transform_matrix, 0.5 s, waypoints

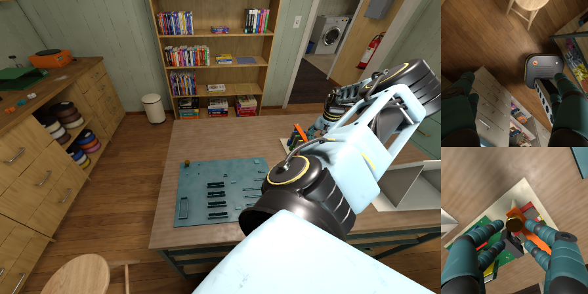R 63 -772 158, 0 -8 -100, 100 2 0, 30, tips 19 -23 131, 19 23 131, -19 23 131, -19 -23 131. L 299 357 230, 0 0 -100, 0 -100 0, 112, tips 19 66 131, 19 -66 131, -19 -66 131, -19 66 131. Base. Head -55 44. Camera 98 -68 661, 41 -59 -70, -82 -57 0
right matrix: -0.020 1.000 0.004 0.063 0.997 0.020 -0.078 -0.772 -0.078 0.002 -0.997 0.158; gripper: 0.030; thumb: 0.019 -0.023 0.131; index: 0.019 0.023 0.131; middle: -0.019 0.023 0.131; ring: -0.019 -0.023 0.131
left matrix: 1.000 0.000 0.003 0.299 0.000 -1.000 0.002 0.357 0.003 -0.002 -1.000 0.230; gripper: 0.112; thumb: 0.019 0.066 0.131; index: 0.019 -0.066 0.131; middle: -0.019 -0.066 0.131; ring: -0.019 0.066 0.131
base: 0.000 0.000 0.000
head: -0.958 0.769

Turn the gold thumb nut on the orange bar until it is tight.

right matrix: -0.962 0.261 0.083 0.080 0.261 0.965 -0.019 -0.758 -0.085 0.004 -0.996 0.158; thumb: 0.019 -0.022 0.131; index: 0.019 0.022 0.131
left matrix: 1.000 0.000 0.003 0.299 0.000 -1.000 0.001 0.357 0.003 -0.001 -1.000 0.230
